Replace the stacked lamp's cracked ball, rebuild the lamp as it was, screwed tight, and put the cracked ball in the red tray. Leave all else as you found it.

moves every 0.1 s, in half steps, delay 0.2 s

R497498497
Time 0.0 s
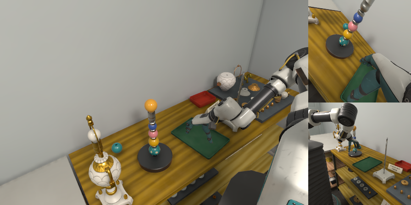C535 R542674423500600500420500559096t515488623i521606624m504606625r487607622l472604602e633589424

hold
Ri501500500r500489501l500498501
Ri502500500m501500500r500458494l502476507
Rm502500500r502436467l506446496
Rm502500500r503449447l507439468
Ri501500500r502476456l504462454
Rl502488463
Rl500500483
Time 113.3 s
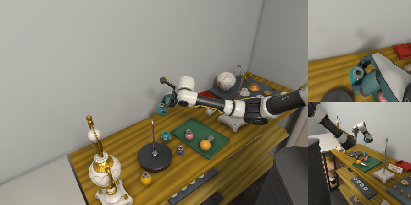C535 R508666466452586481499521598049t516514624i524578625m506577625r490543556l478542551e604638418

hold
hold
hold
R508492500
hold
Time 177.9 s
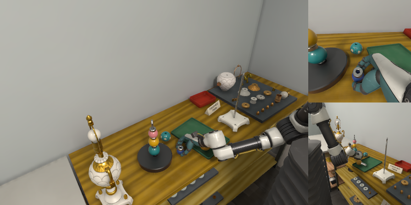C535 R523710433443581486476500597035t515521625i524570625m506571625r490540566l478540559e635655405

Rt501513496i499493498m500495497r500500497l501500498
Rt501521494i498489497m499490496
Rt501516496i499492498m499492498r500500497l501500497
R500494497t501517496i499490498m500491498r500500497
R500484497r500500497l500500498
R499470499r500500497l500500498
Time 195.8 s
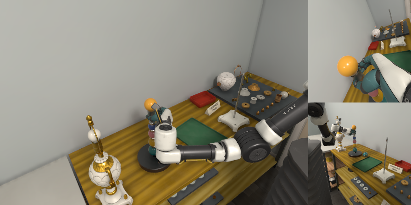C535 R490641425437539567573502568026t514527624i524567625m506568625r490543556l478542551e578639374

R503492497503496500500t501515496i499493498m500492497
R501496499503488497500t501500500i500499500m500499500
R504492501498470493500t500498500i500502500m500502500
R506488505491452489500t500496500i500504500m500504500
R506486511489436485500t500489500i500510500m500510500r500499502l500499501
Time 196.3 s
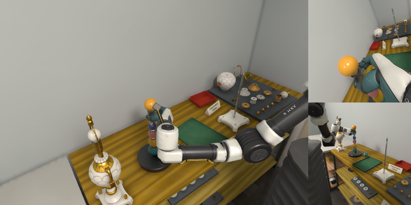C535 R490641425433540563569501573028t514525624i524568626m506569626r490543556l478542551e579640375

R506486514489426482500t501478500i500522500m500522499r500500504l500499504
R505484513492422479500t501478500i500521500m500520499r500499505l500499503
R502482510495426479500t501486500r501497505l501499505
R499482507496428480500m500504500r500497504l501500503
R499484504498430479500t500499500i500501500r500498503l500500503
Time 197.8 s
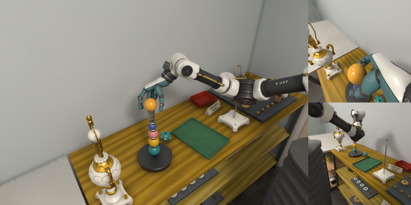C535 R489632427492584447405509530077t515501624i524593626m506593625r490541566l479539560e592624434

R497482489528412499500
R500482489528412502500
R502484489526422505500
R504484490523430508500
R504488493517444508500
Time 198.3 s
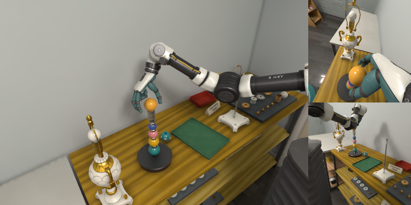C535 R488629426526594477412514455077t515501624i524593626m506593625r490541566l479539560e567608420

R505490494512456508500
R507492495509470505500
R504492496507480504500
R504494496503490503500
R503496497
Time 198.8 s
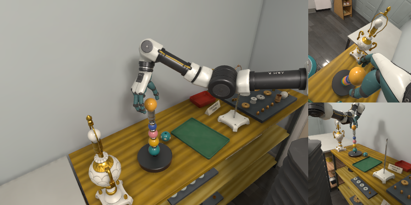C535 R488627426525597501438517423077t515501624i524593626m506593625r490541566l479539560e558597412

hold
hold
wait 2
R506496497
R508496497
hold
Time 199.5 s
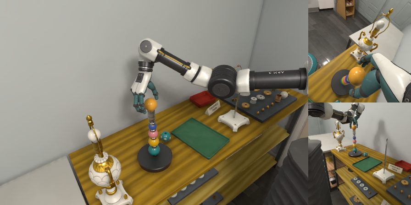C535 R488627426524597502439517423077t515501624i524593626m506593625r490541566l479539560e558597412

hold
hold
R503496497501504501500t500511500i500490500m500489500
R504494496501508501500t500513500i500489500m500488500
R504496496500510500500t500512500i500489500m500488500
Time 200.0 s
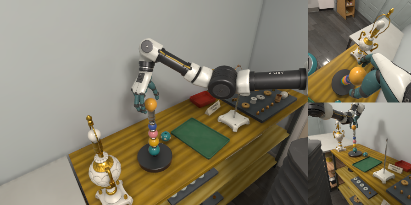C535 R489627426524597502439517423077t515501624i524593626m506593625r490541566l479539560e558597412

R503496497500512500500t500504500m500495500
R504496498500520500500t500498500i500495500m500495500
R504496498500534500500t500499500i500499500m500499500
R503496500500558500500t501508499i500497499m500496499r500500498l500500499
R503496503500578500500t501517498i499494499m500493498r500500497l500500497
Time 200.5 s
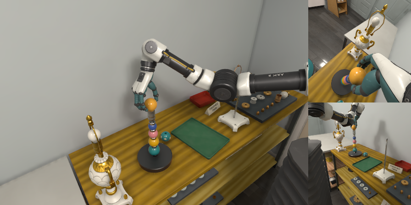C535 R489627425524597499428517433053t515511624i524579626m506579625r490541566l479539560e560602414

R506498503500592500500t502522497i499491499m500491498
R507498501500600500500t501520497m500490498r500500497l501500497
R506498500500606500500t501521496i499488498m500487497r500500497l501501497
R506498500500608500500r500500497
R506498500500608500500r500500497l500500498
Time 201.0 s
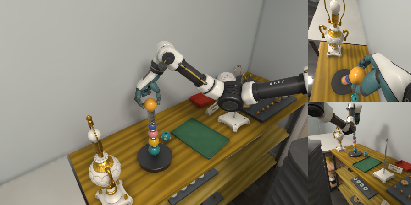C535 R489627426516597482402517506048t515515624i524578625m506578625r490540563l479539556e570617417

R507498498499608499500r500500497l500500498
R508498497499598499500
R508498497500584500500t501520497i499490499m500488497r500501497l500501498
R508496497501570499500
R506496497500554497500
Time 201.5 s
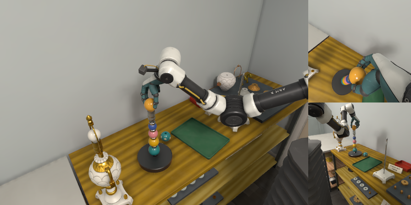C535 R489627426493597476449517584048t515515624i524577625m506578625r490540559l479540553e569624404

R506498497501538499500t500519497m500489497r499501499l500501499
R506496497500524500500t500517498i499491499m500490498
R504496496500512500500i499492499r499501499
Rt500516498r500502499
Rm499491498
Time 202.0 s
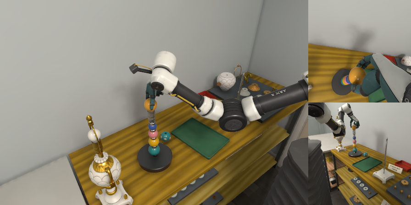C535 R489627426484597481486517598048t516514624i524577625m507578625r490542556l478541551e565623396

Rt499515498i499493499
Rt500512498i499494499m500493498
R504498498499494499500t500504500i500498500m500497500
R504498498499488499500t500499500i500501500m501501500r500499500
R501498499500468500500t500497500i500503500m500503500
R500498497500446500500t499496500i500505500m500505500
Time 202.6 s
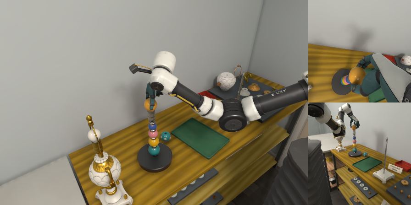C535 R490627426485597481485517597049t516514624i524578626m506578626r490543556l478541551e565622396

R499496499500424500500t499491500i500510500m500510500r500498503l501498502
R497494500500408500500t499494500m500507500r500498506l500498505
R497496500500400500500i499505500r500500505l500498505
R497496497500398500500i499500500r500500503
R497494494499398501500r500500502
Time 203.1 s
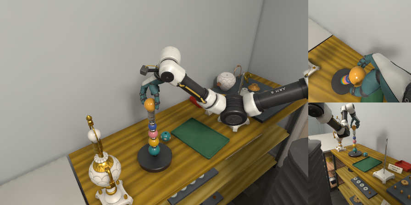C535 R489627426503597476423518562068t515506624i524589626m507588626r490541561l478539555e570624409

R497494494499398501500r500500502l501500502
R500494494499398501500r500500502
R500494494499398501500r500500502
R500494494500408503500r500500502l500500502
R501496493500420503500t500501500
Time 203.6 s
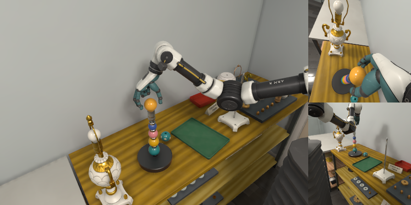C535 R489627426521597486403518481067t515505624i523588626m507588626r490541564l479539558e569616417

R503496494500434500500r500499502
R503494494500448500500
R504494496501464501500
R506496497501478501500
R506496497500490500500
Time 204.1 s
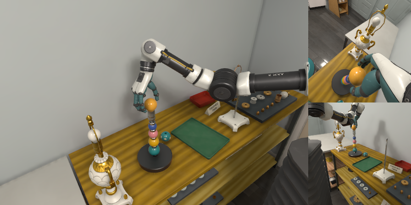C535 R489627425525597500433517427067t515506624i523588626m507588626r490540566l479539559e560601413

hold
hold
R503498497501504501500t500505500i500496500m500495500
R501498496501506501500t500511500i500489500m500488500
R503498497500508500500
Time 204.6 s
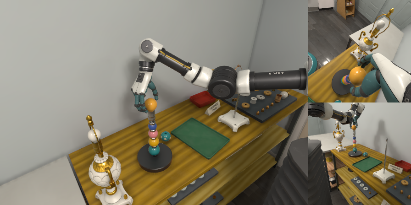C535 R489627426524597502439517423067t515506624i523587626m507588626r490540566l479539559e558598412

R504496498499512501500t500506500i500498500m500498500r500500499
R504496498499522501500t501511499i500499500m500499499r500500497l500501498
R504496498500536500500t502519497i499495499m500495498l501500497
R501496499500558500500t502520497i499493499m499493498r500500497l501501497
R503496500500578500500t502523496i499489498m499489497r500500497l501501498
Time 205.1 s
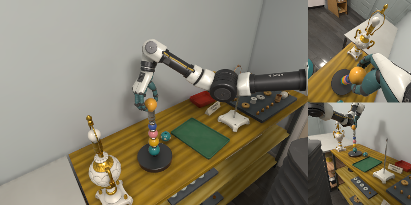C535 R489627426524597499428517433050t515514624i523579626m507579625r490540564l478539558e560602414

R503496500500592500500m500488498r500500497l501500498
R503496500500602500500r500500497l500500498
R506496500499606501500r500500497l500500498
R506496500499608501500t501523496m500490498l500500498
R506496500500608500500t501521496i500491499r500501497l500501498
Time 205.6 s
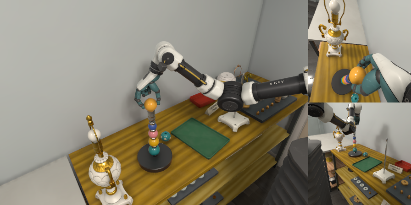C535 R489627426516597482402517506048t515515624i523578625m506578625r491540560l479540555e570617417

R507496498501608499500m500491498l500501498
R506496497501600499500t502520497i499492499
R506496497500586500500t502519497r499501499l500501499
R507496498500570500500t502518497l500501499
R506496497501556499500m500491498r499502499
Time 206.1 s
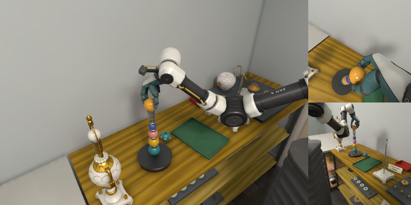C535 R489627426493597476449517584048t514515624i524578625m506578625r491541557l479541552e569625404

R504496498501540499500
R504496498501524499500
R504496498500512500500
hold
hold
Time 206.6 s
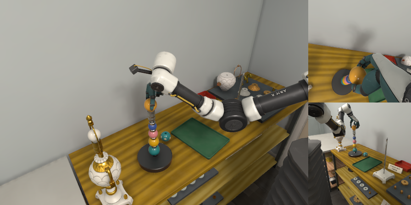C535 R489627426484597481486517598048t515515624i524578625m507578625r490542556l478542551e565623396

R503496497501494499500t501514498i500494499m500493498
R501496499501486499500t500505500i500498500m500497500
R501496499500468500500t500499500i500501500m500501500
R500496500500446500500t500497500i500503500m500503500
R499496499500424500500t500496500i500505500m500505500
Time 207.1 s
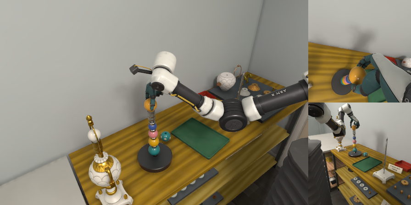C535 R489627426486597480479517596050t515514625i524579625m507579626r490542556l478542551e565623396

R499496499500406500500t500491500i500509500m500509500r500498503l500500502
R499496499500398500500t500493500i500506500m500507500r500498506l501498505
R497496497499398501500t500496500r500498506l500499503
R497496494499400501500m500501500r500500503l501498505
R498494493499398501500r500500502l500499504
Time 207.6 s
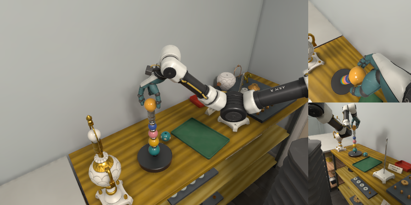C535 R489627426508597477412517544067t515505625i524587625m507588626r490540561l478540555e571622413

R498494493500398500500r500500502
R498494493500402503500r500500502
R500496494500410503500r500500502l501500501
R501496496500420500500r500500502
R503494494500436500500r500500502
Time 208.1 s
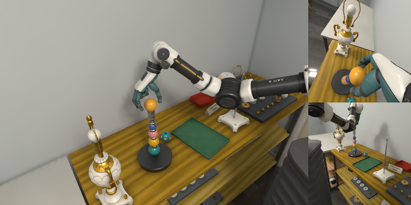C535 R489627426522597490409517463067t515505625i524587625m507588626r490540564l478539559e567613417

R504494493501450501500
R506496497501466501500
R506496497500478500500
hold
hold
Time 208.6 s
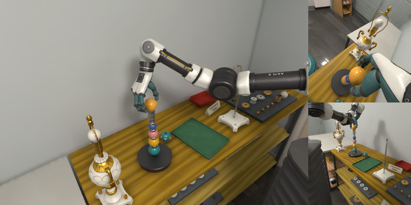C535 R489627426524597502437517424067t515506625i524587625m507588626r490540566l479539559e559599413

hold
hold
R503496497500504500500t500505500i500494500m500494500
R501496496500508500500t500511500i500489500m500488500
R503496497500510500500t500511500i500494500
R504496498501512501500t500503500i500495500m500494500
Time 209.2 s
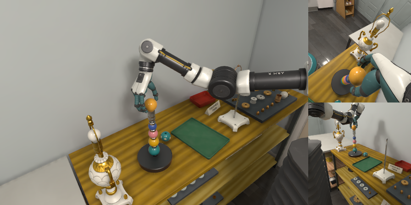C535 R489627426524597502438517424062t515508625i524584625m507585626r490540566l479539559e558598412

R504496498501520501500i500499500m500500499
R504496498500534500500t501509499i499495499m499496498r500500498l500500499
R504496498499558501500t502518498i499492499m499493498r500500497l500500497
R504496501499580501500t502521497i499491499m500491498
R504496501500592500500t502523496i499489499m500489498r500500497
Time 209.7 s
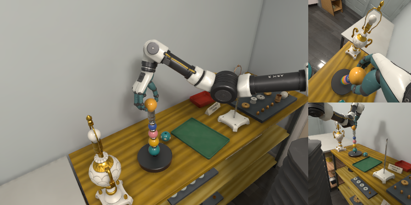C535 R489627426524597497422517440050t515513625i524577625m506578625r490540565l479539559e561604414

R506496500499600499500i499488498m500488497r500500497l501501498
R506496500499606501500l501501498
R506496500500608500500t502521496m500488497r500500497l501501498
R507496498499608499500t502520497m500489498l500500498
R507496498500608500500t501519497i499490499m500490498r500501497l500500498
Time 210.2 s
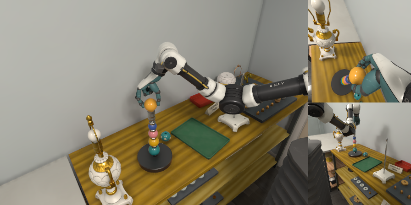C535 R489627426511597479405516525048t515514624i524577625m506577625r490540561l479540555e571620416

R507496495500598500500t502518497l500500498
R507496495500588500500t502517497i499491499m500491498r500501498l500501498
R506496497500572497500t502516498r500501498
R504496496500556497500t501515498i499492499m500492498
R504496496501538499500t501514498r500501499
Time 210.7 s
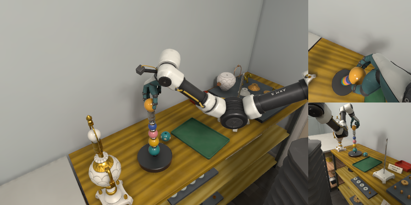C535 R489627426488597478466517593048t515514624i524577626m506577625r490541557l478541552e567624399

R504496496500524500500r499502499
R503496497499512499500
hold
hold
R503496497500494500500t501511499i500494499m500494499
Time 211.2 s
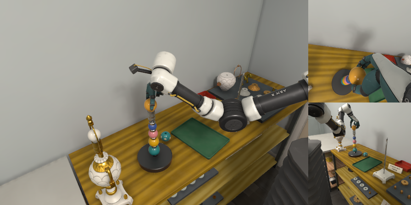C535 R489627426484597481487517598048t514514624i524577626m506577625r490543556l478541551e565623396

R503496497500486500500t500504500i500498500m500498500
R503496497500468500500t500499500i500501500m500501500
R500496497500446500500t500497500i500503500m500503500
R499496499500422500500t500495500i500505500m500505500
R499498499500408500500t500491500i500510500m500510500r500499502l500499503
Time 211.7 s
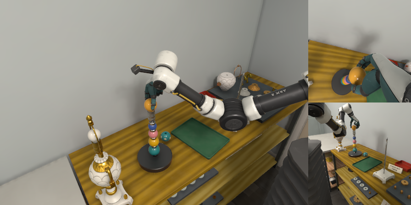C535 R489627426488597479469517594051t514513624i524579626m506579626r490543556l478541551e566623397

R499496499500400500500t500494500r500498506
R497496497500400500500t501497500i500505500m500505500r500499504l501497504
R498494496500400503500r501497504l501499504
R500494494499398501500i500499500m500499500r501498504
R500496494500400500500t500501500l500501503
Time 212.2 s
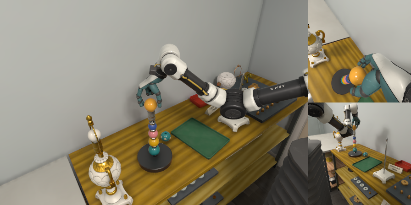C535 R489627426510597478408517535068t515505625i524589626m506589626r490541560l478539555e571622412

R500494494499400501500r500500502l500500502
R500494494499410501500r499500502
R501496496500422503500l500500501
R503496494501436501500r500501501
R504496496501450501500r500501501
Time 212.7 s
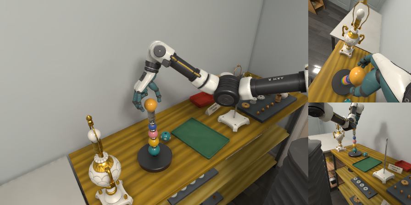C535 R489627426524597493416517449067t515506625i524588626m506588626r490539565l478539559e565609417

R504494496501466501500
R504496496500478500500l501499500
R506496497500490500500
hold
R504496498
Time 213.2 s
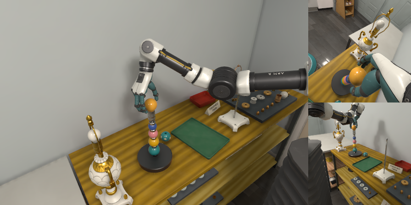C535 R489627425524597502439517423067t515506625i524588626m506588626r490540566l479539559e558598412

hold
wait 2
R501496496500504500500t500511500i500489500m500488500
R501496496501508499500
R503496497501510499500t500500499i500499500m500500499
R503496497501512501500t500504500i499502500m500501499r500500499
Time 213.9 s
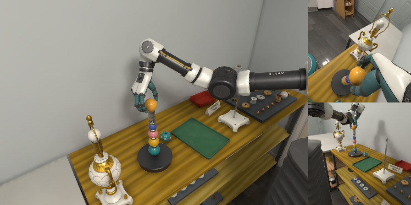C535 R489627425524597502437517424056t515511625i524582626m506582626r490540566l479539559e558598412

R504496498501520501500t501512499i499499500m500497499r500500497l500501498
R504498498500534500500t502524497i499489499m500488498l501500497
R503498500499558501500r500500497l501500497
R503498500499578501500t502523496i500490499m500488498r500500497l501500498
R504498501500592500500r500500497l500500498
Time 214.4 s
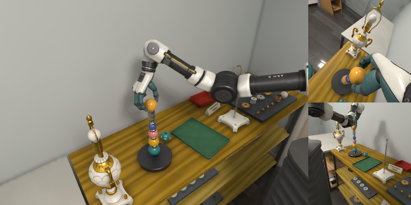C535 R489627426524597497422518441048t515514624i523578626m506578625r490540563l479539557e561604414

R504498501500602500500i499490498r500500497l500500498
R506498500500606500500i499491498r500500497l500500498
R506498500500606500500t502521496i499492498m500490497l500501498
R507498498500610500500t502519497i499493499r500501498l500501498
R507498498500610500500m500490498r500501498
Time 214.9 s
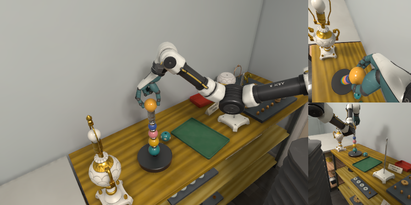C535 R489627426512597479405517525048t515515624i524577625m506578625r490540559l479539554e571619416

R506498497501598501500t502520497l500501498
R506498497501586501500
R506498497501570499500i499492499r499501499l500501499
R506498497501556499500
R503498497501538499500
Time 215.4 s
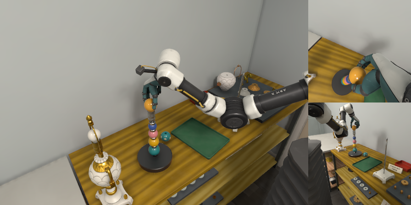C535 R489627426490597478461517591048t515515624i524578625m507578625r490541557l478541551e568625401

R504496498500526500500t501519497r500502499
R503498497500514500500
Rt501518497
hold
Ri499493499
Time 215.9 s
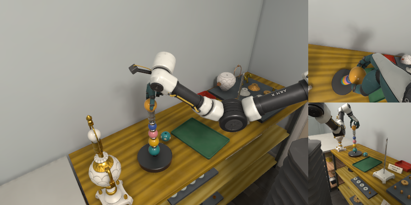C535 R489627426484597481487517598048t515515624i524578625m507578625r490543556l478541551e564622395

Rt501514498i499494499m500492498
R503496497500494500500t500505500i500498500m500497500
R501496499500488500500t500499500i500501500m500501500
R501498499500470500500t500497500i500503500m500503500
R501498499501448501500t500496500i500505500m500505500
R500496500501426501500t500491500i500509500m500509500r500499502l501498502
R499494501500408500500t500493500i500507500m500507500r500498506l501498505
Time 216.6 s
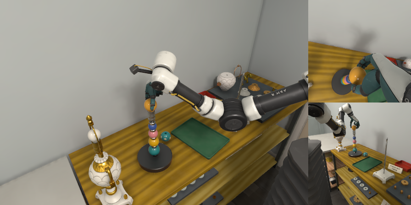C535 R489627426487597479476517595052t515513625i524580625m507580626r490543556l478541551e565623397

R497494500500400500500t500496500i500504500m500504500r500499505l501498506
R497496497500398500500r500499503l500499503
R497496494500398500500r500498503l500500502
R498494493499396501500r500498503l500500502
R498494493499398501500r500499503
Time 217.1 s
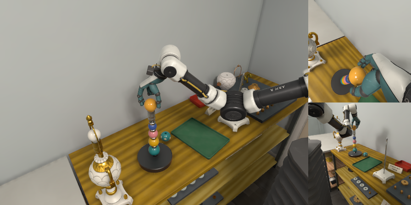C535 R489628426510597478409518537067t515506625i524588625m507588626r490541561l479539556e571621414

R500494494499400501500l500500502
R500494494500410500500r500501502
R501494496501422501500
R503494494499434501500
R505496494500448500500
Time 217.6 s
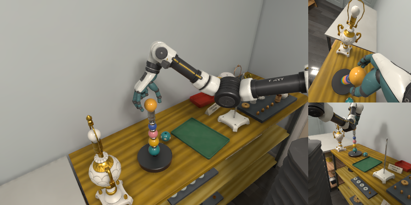C535 R489628426524597492411518457067t515506625i524588625m507588626r490540565l478539559e565610416

R504496496501464501500
R504496496501478501500
R506496497500488500500
hold
hold
